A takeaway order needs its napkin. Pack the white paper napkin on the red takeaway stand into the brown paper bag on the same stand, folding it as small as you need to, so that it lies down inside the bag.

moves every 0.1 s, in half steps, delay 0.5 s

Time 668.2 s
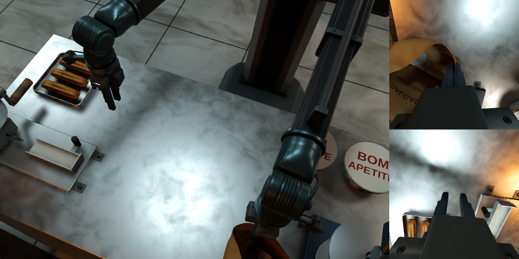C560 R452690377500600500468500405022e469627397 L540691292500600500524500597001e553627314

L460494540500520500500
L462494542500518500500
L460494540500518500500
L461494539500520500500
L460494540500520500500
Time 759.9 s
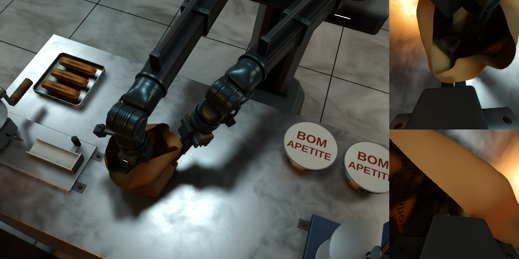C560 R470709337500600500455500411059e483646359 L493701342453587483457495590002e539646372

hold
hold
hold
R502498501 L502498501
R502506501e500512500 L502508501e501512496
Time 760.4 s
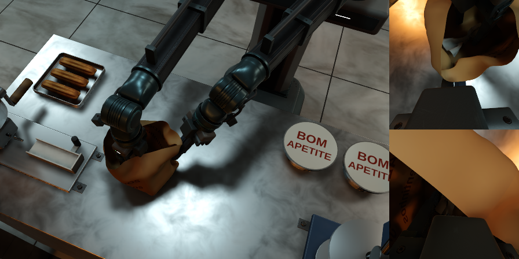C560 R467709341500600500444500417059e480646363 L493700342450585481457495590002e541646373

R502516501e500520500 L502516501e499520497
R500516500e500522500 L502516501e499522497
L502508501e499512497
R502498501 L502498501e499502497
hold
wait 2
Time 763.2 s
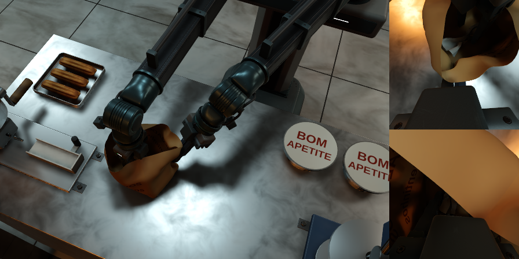C560 R467713341500600500444499417047e480650364 L493703342450585481457495590002e541650373

R502496501500500500494
hold
R501496503500500500494
hold
R502496501500500500494
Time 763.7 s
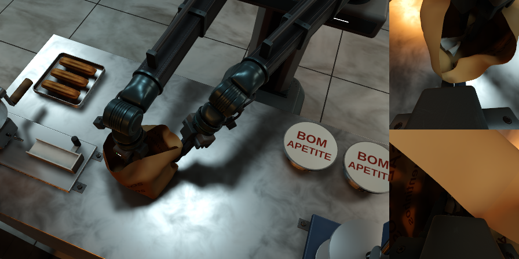C560 R467713341500600500444500417029e480650363 L493703342450585481457495590002e541650373

hold
R502496501500500500497
hold
R502496501500500500497
hold
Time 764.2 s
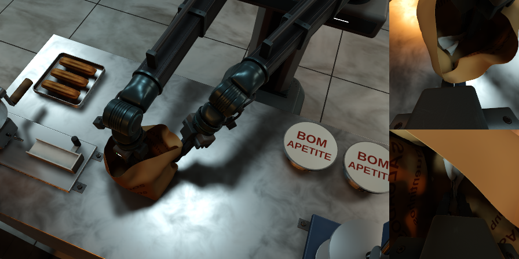C560 R467713341500600500444500417017e480650363 L493703342450585481457495590002e541650373

hold
hold
hold
R502496501497500501504
hold
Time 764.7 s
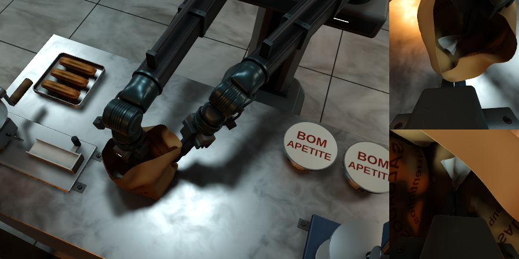C560 R467713341500600500444500417003e480650363 L493703342450585481457495590002e541650373

R501496503500500500500
hold
hold
hold
hold
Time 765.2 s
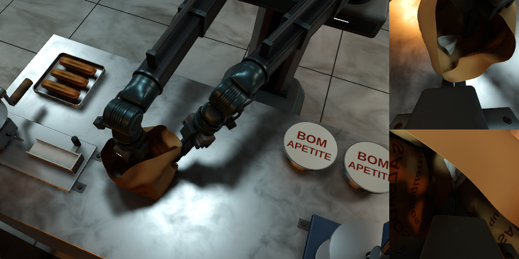C560 R468713341500600499444499417003e480650363 L493703341450585481457495590002e541650373

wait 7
L506496502500502500500
L512496501498504499500
L519496501496508499500
L523496501494510498500
L526496501494510498500
L526496501494510498500
R500496500 L526496498494510498500
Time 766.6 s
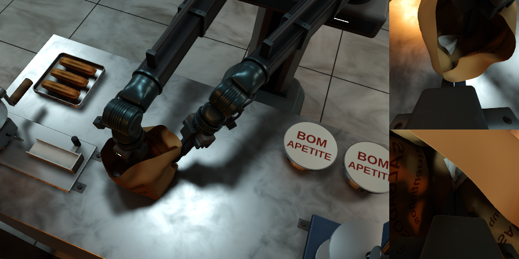C560 R467713341500600500444500417003e480650363 L493703342450585481458495590002e541650373

L524496500495508497500
L522496500495506497500
L517496500497506498500
L510496500
hold
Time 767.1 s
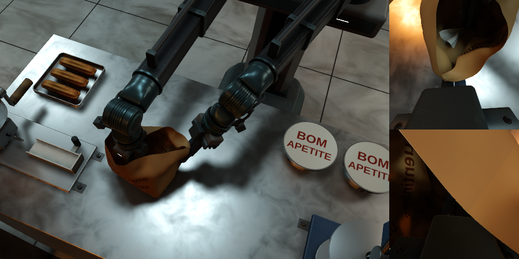C560 R468713341500600500444500417003e480650363 L498703341450584481465500594002e546650373

hold
hold
hold
hold
hold
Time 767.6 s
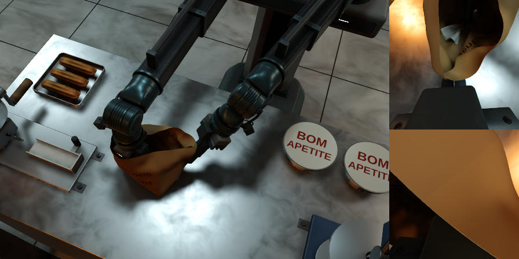C560 R468713341501600500444500417003e480650363 L503703341450584482471503596002e550650372

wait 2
L506496502
L511496502
L515496503
L518496503
L520498499
L522498500
L520498499
L514496500
hold
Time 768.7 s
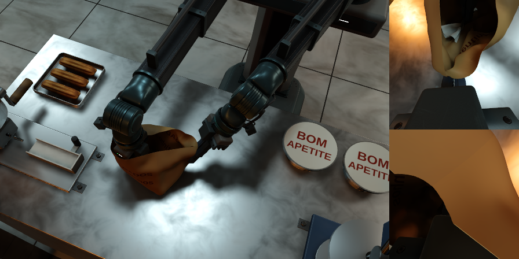C560 R468713341501600500444500417003e480650363 L504703341450584482471503596002e551650373

L506498502
hold
hold
hold
hold
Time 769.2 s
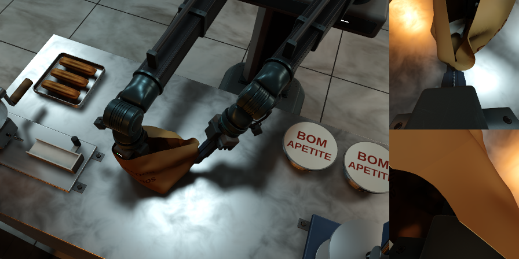C560 R468713341501600500444500417003e480650363 L508703341450584482471503596002e555650373

hold
hold
hold
R492496502500500507492 L503496502498500499492
R486496503499500512500
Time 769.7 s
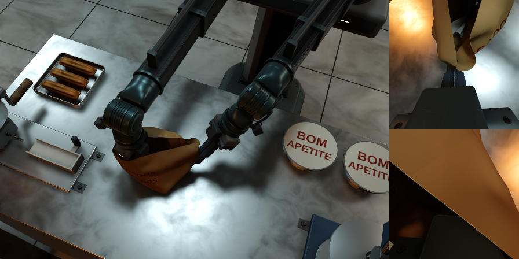C560 R468713341501600500444500417003e480650363 L508703341450585482471503596002e555650373

R482494502499500516500
R477492501501500520500
R474490502501500523500
R473488501500500524500
R474488502500500522500
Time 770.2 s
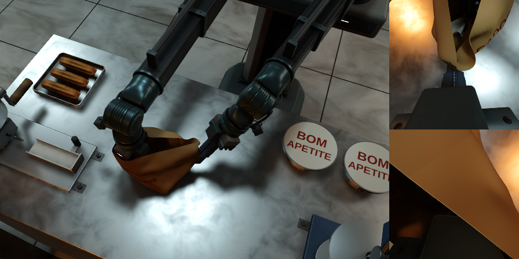C560 R468713341499600500444499417003e481650363 L508703341450584482471504596002e555650373

R476488500497502518500
hold
R482492502499502509500
hold
hold
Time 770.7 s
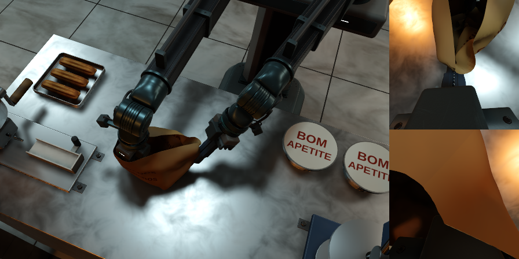C560 R464712341485599500445492417003e486650363 L508703341449584481471504596001e555650373

hold
hold
hold
hold
hold
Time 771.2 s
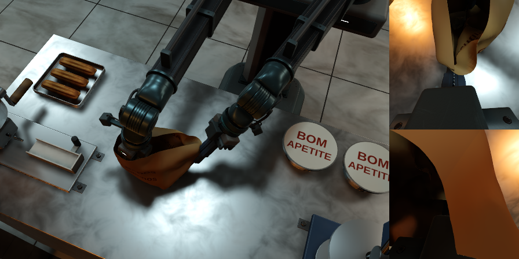C560 R463711341479598500446488417003e488650364 L507703341449584481471504596001e555650373

R486494503499500504507 L507500500501498498507
R486494500501498503500 L506500499
R488496496501498503500 L502500497501498498500
R491496489502496501500 L497500493502496497500
R496498485502492497500 L492500490504494498500
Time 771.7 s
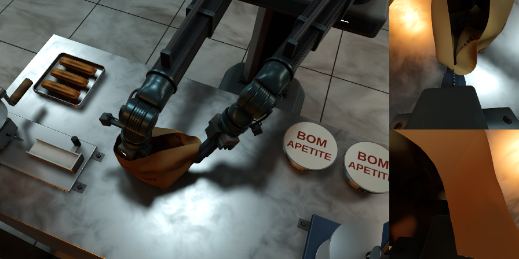C560 R463711341479598500446488417003e488650364 L507703341449584481471504596001e555650373

R501498481502490494500 L487498486504492501500
R504498481502488494500 L484496484504490501500
R508498478501486491500 L484496484504492501500
R510498478501488491500 L481496485506492502500
R509498480501488491500 L481496485505492503500
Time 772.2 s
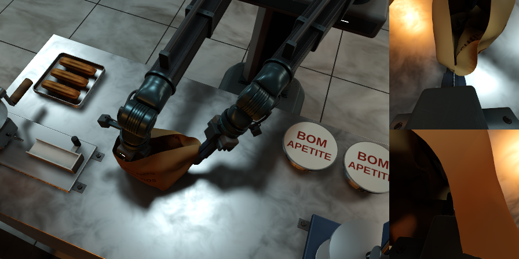C560 R463711340480598500447489416003e487650362 L507703340449584482470503595002e554650372

R512498479501486491500 L481496485503492502500
R510498478501486491500 L483496483503492502500
R512498479501488491500 L483496483505492503500
R510496482501490491500 L485496487505492503500
R509496484501490491500 L486496488503492502500
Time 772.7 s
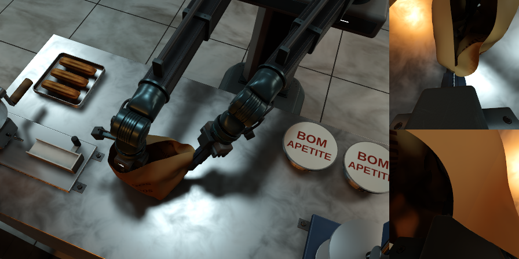C560 R463712334486599500456494410003e484650357 L502703335450585482463498593002e549650367

R506496487500492493500 L490494490502494501500
R506496492499494497500 L492496494
L498496499502500501500
hold
L502494501
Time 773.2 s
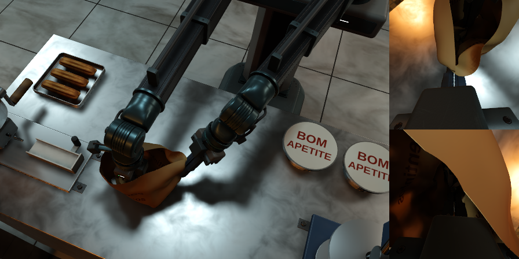C560 R466713328494600500466498406003e481650351 L498703331450585482456493589002e545650363

hold
hold
hold
hold
hold
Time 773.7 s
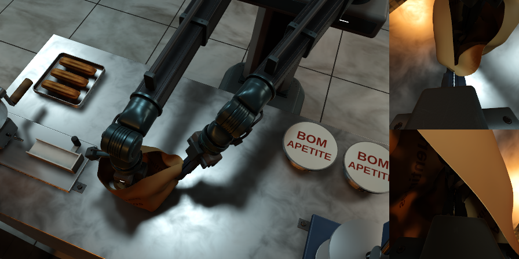C560 R467713326497600500471499404003e480650349 L496703329450585482454492588002e543650361

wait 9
R502496501501500498522 L502496501500498500540
L502496501500498500540
L501496503500500500540
L501496503500500500540
L502494501500500500540
L502494501500500500536
hold
hold
hold
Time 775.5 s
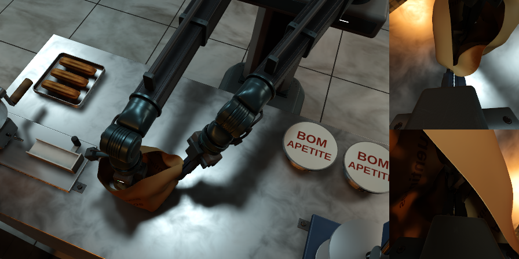C560 R467713326498600501470500404003e480650348 L496703329450585481453492588002e543650361

hold
hold
hold
L511496505
L522496510
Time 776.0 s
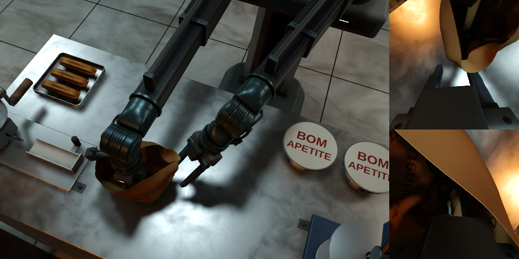C560 R467713326498600501470500404025e480650348 L496703329450585481453492588045e543650361

L533494516
L539494517
L544496518
L541496518
L535496517
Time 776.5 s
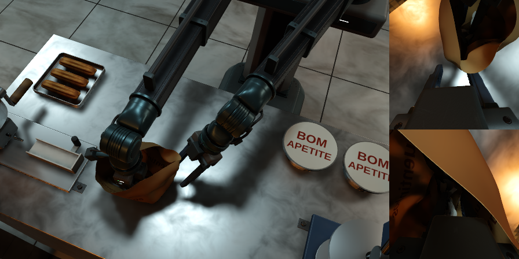C560 R467713326498600501470500404025e480650348 L496703330450585482453492588045e543650362

L527496514
L517496507
hold
hold
hold
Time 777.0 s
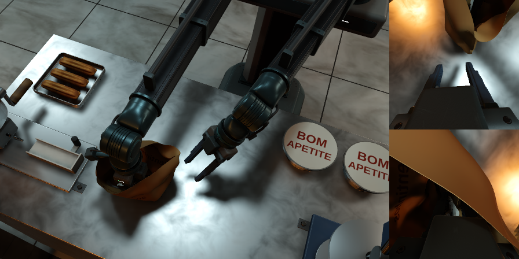C560 R467713326498600501470500404025e480650348 L506703334450585481453492588045e552650366

hold
R502488501e500492500 L501488503e500492500
R502474501e500478500 L501474503e500478500
R502462501e500468500 L501462503e500468500
R501462503e500468500 L502462501e499468497
R502476501e500480500 L502476501e499480497
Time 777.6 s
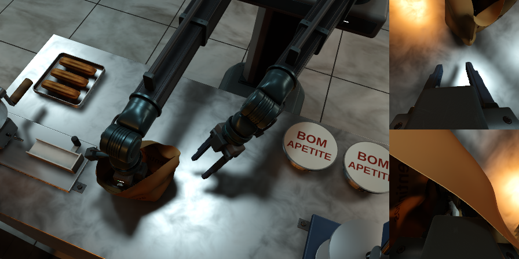C560 R467713326498600501470500404025e480650348 L510703335450585482453492588045e556650368

hold
hold
hold
hold
hold
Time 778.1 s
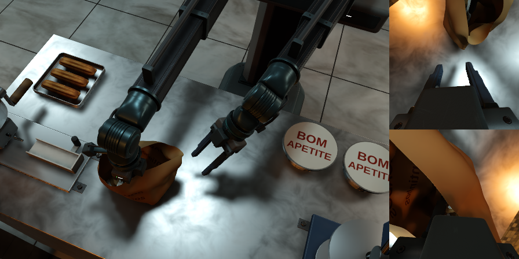C560 R467707326498600501470500404025e480644348 L510697335450585482453492588045e556644368

hold
hold
hold
hold
hold
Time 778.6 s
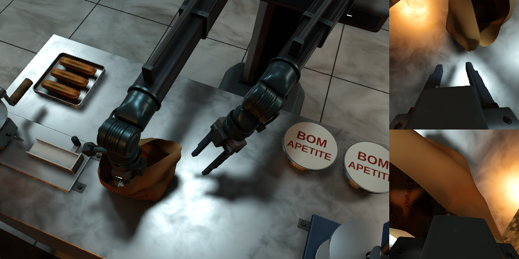C560 R467706326498600501470500404025e480643348 L510697335450585482453492588045e556643368

hold
hold
hold
hold
hold
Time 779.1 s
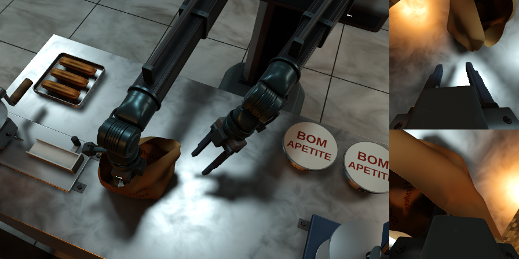C560 R467706326498600501470500404025e480643348 L510697335450585482453492588045e556643368

hold
hold
hold
hold
hold
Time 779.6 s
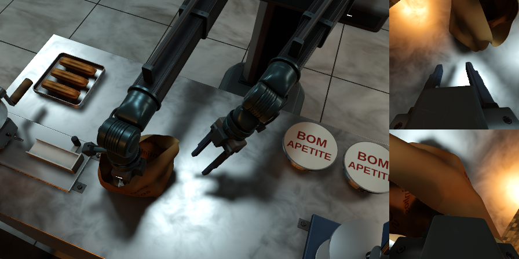C560 R467706326498600501470500404025e480643348 L510697335450585482453492588045e556643368

hold
hold
hold
hold
hold
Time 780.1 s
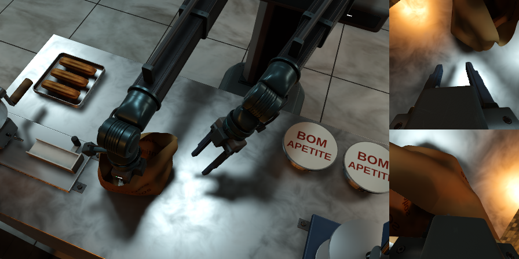C560 R467706326498600501470500404025e480643348 L510697335450585482453492588045e556643368

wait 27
R501492503 L502492501
R501482503e499486502 L502482501e501486498
R501472503e499478502 L502472501e501478498
R502472501e500478500 L501472503e498478499
hold
hold
hold
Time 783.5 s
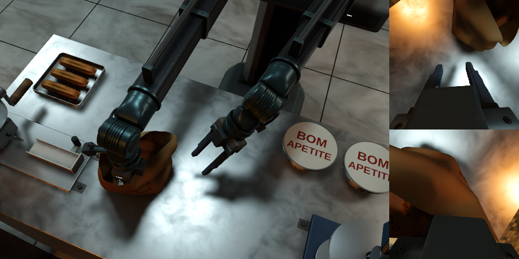C560 R467706326498600501470500404025e480643348 L510697335450585482453492588045e556643368

L502496501
hold
hold
R503494502497500501497
R516494499498500499500
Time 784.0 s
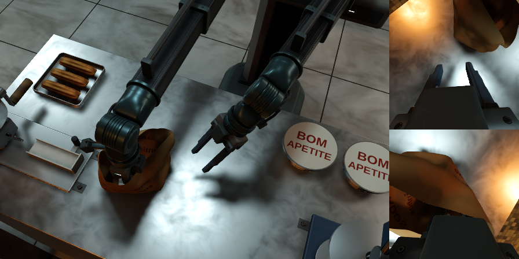C560 R467702326498600501470500404025e480639348 L510693335450585482453492588045e556639368

R529496496
R537496492499500497500
R537496492
R530496484
R524496475500500500497
